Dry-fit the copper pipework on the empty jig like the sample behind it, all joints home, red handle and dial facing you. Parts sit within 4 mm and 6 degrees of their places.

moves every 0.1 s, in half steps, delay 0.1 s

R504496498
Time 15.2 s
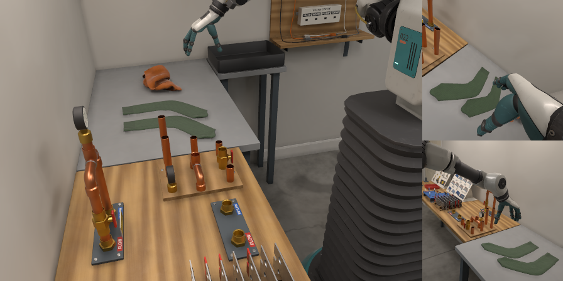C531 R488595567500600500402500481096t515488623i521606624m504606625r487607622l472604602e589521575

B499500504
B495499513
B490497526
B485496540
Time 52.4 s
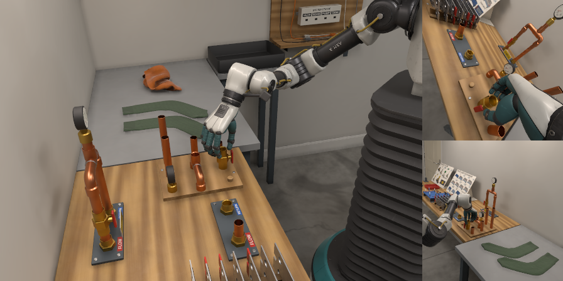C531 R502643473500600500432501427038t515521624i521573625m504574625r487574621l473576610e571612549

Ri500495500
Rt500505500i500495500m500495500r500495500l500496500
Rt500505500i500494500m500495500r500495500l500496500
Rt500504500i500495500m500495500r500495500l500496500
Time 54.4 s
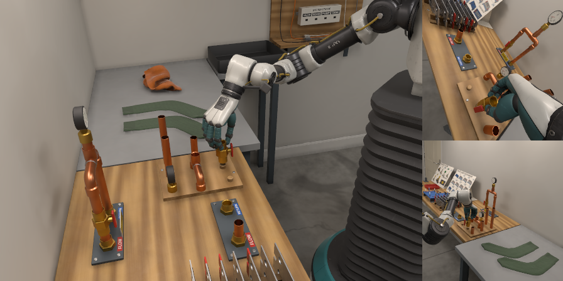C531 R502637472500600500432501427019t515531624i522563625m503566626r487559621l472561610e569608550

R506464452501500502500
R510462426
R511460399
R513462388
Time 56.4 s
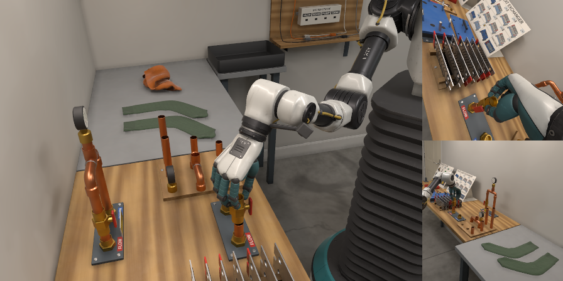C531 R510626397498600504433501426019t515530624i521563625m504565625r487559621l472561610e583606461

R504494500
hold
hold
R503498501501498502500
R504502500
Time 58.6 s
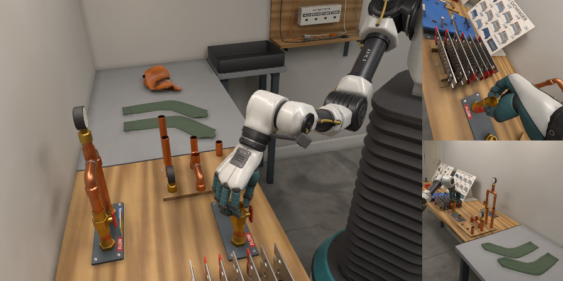C531 R510632397499600502433501426021t514529625i521563625m504566626r487559621l472561610e584608462

Rt501489500i500511500m500510500r500510500l501512500
Rt500488500i500508500m500506500r500510500l501510500
Rt500490500r500509500l500509500
Rt500493500
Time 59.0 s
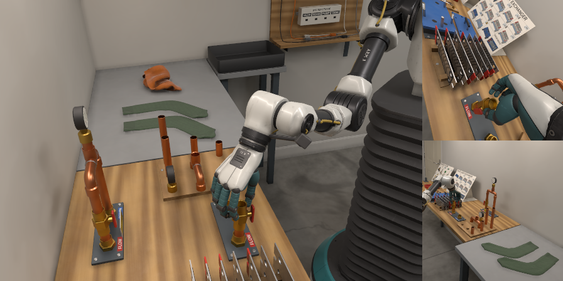C531 R510633397499600503433501426039t515520624i521573625m504575626r487569621l473573610e584608463

hold
R504492498t500502500i500501500r500501500
R502480499t500504500r500501500
R501464502t500504500
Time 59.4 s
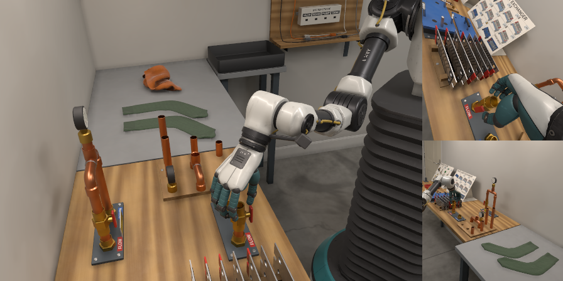C531 R510633397499600503433501426045t515514624i521574625m504575626r487575621l472577610e584608463

R498446510
R495436524t500502500i500499500
R484440555500506500500t500501500
R473452585500514500500t500502500m500499500r500499500l500499500
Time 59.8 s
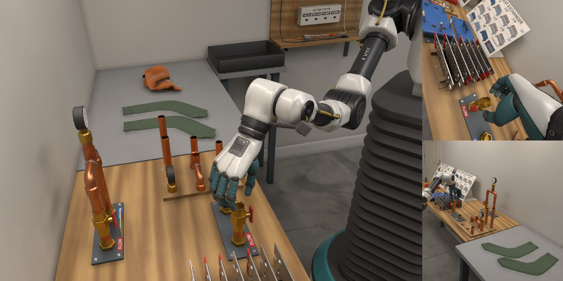C531 R510626398499600502433501426042t515518624i521575625m504575626r487575621l472577610e583606462

R466470608500520500500t500501500
R462482616500524500500t500502500i500499500
R461492619500526500500t500501500
R461496619500528500500t500502500m500499500r500499500l500499500
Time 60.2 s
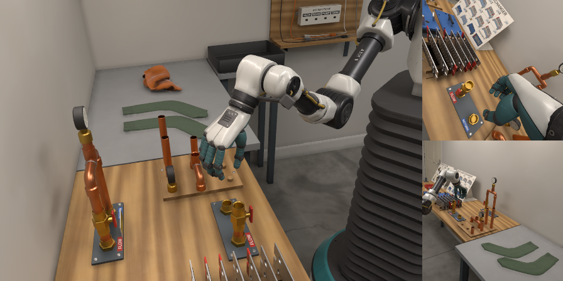C531 R503618417499600502425501434039t515520624i521574625m504574626r487575621l472577610e577610472

R461502619500530500500t499500500
R463506618499532498500t500502500i500499500
R463508618497532499500t499500500
R462510620498532501500
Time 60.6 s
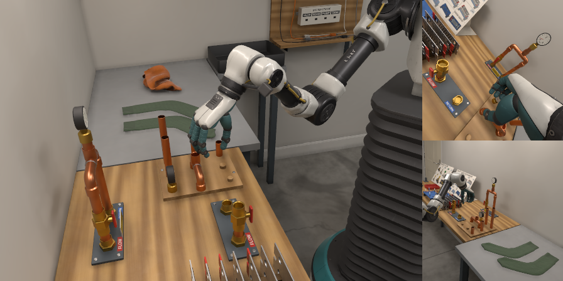C531 R495619440500600502414500450037t515521625i521573625m504573626r487574621l472576610e570615489

R461514619500530500500t500499500
R463518618500528500500
R462522616500524500500
R465526611500520500500
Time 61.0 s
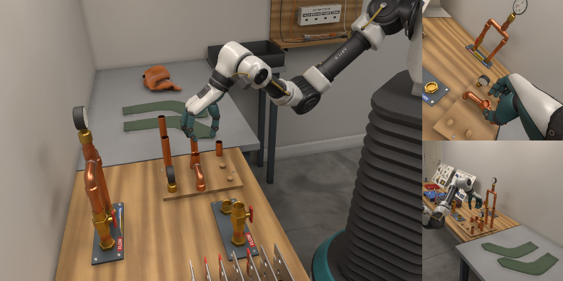C531 R489622460500600501406500466037t515521625i521572625m504573626r487574621l472576610e565616511

R470526598500514500500
R476526577500510500500
R486524549
R493520529
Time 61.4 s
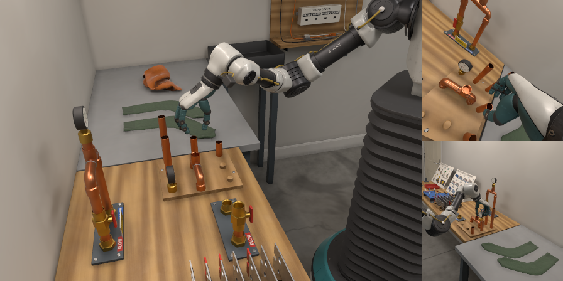C531 R481628482500600501402501478037t515520625i521572625m504573626r487574621l472576610e564611533

R498512512
hold
hold
hold
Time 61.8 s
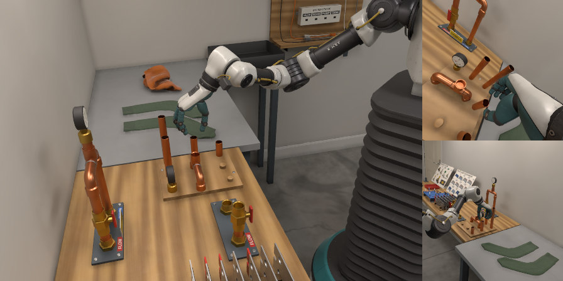C531 R480631486500600501402500479037t515520625i521572625m504573626r487574621l472576610e564610537

hold
R502504499t500501500r500499500
R504516498t500502500m500499500r500498500l500498500
R504534498t500506499i500497499m500498499
R502548499t500501500i499500500m500499500r500498500
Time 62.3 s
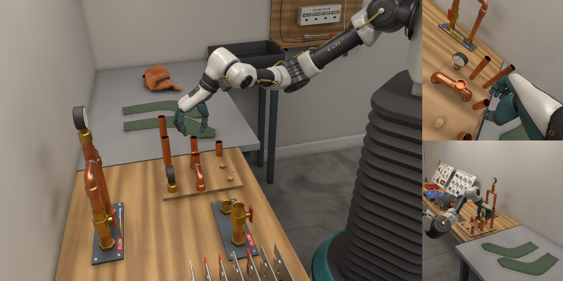C531 R480633486500600501402501479037t515521625i521572625m504573626r487573621l472575610e565611537

R502556499t500504499i500498500m500499500
R502554499t500499500i500502500m500501500l500499500
R503542501t500504500i500499500m500499500
R504528500t501507499i500497500m500498500
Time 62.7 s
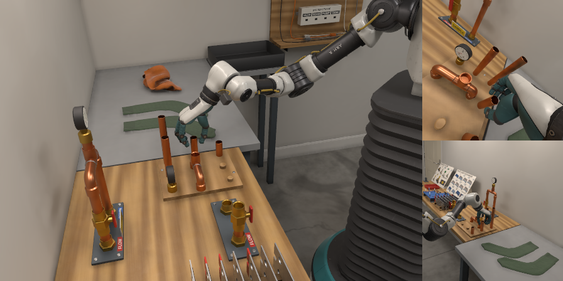C531 R480643485501600501402501479032t515525624i521571625m504572625r487571621l472574610e568615536

R503512501t501510498i500495499m500497499
Rt500496500i500500501m500499500
R502496499
Rt499499502i500497501m500496501r500495500l500496500
